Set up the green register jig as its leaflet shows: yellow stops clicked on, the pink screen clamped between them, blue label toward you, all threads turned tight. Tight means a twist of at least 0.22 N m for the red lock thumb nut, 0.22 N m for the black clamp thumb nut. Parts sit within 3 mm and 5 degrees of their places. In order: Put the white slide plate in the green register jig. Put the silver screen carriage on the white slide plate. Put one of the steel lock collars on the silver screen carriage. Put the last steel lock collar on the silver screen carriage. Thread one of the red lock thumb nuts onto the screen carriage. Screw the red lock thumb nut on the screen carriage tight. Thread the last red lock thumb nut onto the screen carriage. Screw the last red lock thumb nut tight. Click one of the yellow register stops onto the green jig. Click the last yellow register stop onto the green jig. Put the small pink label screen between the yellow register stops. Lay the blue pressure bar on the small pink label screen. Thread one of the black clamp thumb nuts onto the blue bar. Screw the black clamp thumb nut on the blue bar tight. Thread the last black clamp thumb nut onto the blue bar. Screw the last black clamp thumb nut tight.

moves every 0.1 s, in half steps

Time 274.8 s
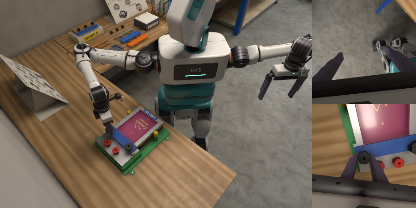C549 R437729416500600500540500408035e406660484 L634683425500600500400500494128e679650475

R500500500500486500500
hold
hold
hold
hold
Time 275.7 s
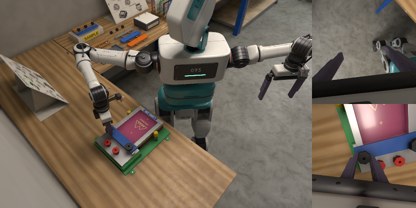C549 R437729416500600500539500408035e406659485 L634683425500600500400500494128e679650475

hold
hold
R500500500500504500516
hold
R500500500500504500500
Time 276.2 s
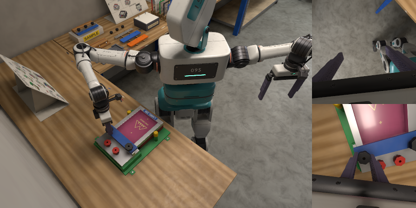C549 R437729416500600500538500407035e406659485 L634683425500600500400500494128e679650475

hold
hold
hold
R500486500
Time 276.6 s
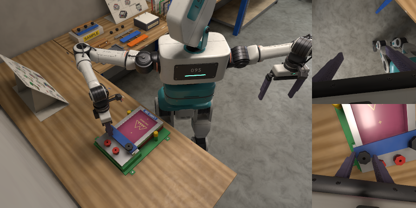C549 R437729416500600500536500407051e406659485 L634683425500600500400500494128e679650475

R500462500
R498436502500500500540
R498412504500500500540
R493404515500498500540e498512502
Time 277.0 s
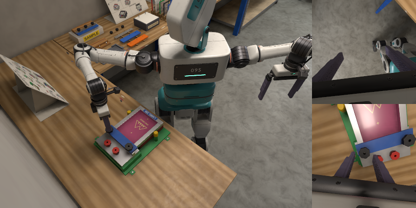C549 R436716416500600500536500407063e406659485 L634683425500600500400500494128e679650475

R481410535500498500540e502506520
R467438557502498500540e513480561
R453476580502498500537e535452609
R453502580e550442621
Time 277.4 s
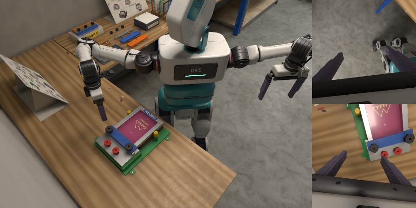C549 R429703428500600500538500407114e410655498 L634683425500600500400500494128e679650475

R465514563e547460592
R479516538
R491508515
hold
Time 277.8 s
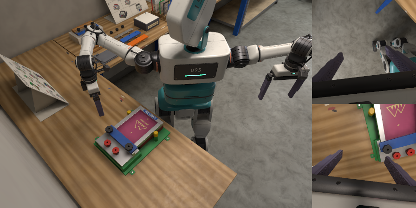C549 R424705437500600500538500407128e417650512 L634683425500600500400500494128e679650475

R500500500
hold
hold
hold
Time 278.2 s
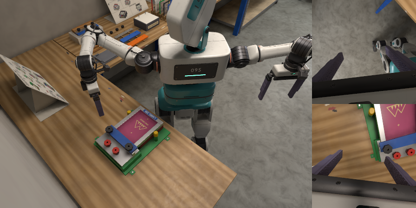C549 R424705438500600500538500407128e417650511 L634683425500600500400500494128e679650475

hold
hold
hold
hold
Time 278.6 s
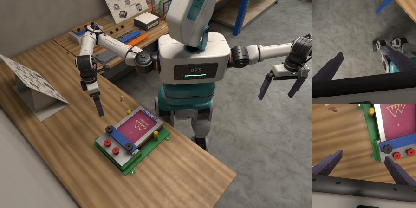C549 R424705438500600500538500407128e417650511 L634683425500600500400500494128e679650475

done
